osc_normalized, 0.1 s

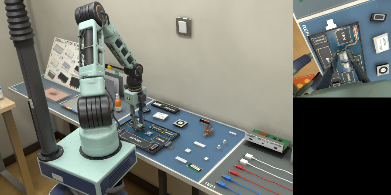R 445 121 833, 1 0 -100, 98 -18 1, 34. Base. Camera -665 -659 1655, 75 49 -45, 52 -85 -6

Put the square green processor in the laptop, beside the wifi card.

[-0.003, 0.003, -0.028, -0.002, 0.009, 0.002, 0.59, 0.000, 0.000, 0.000]
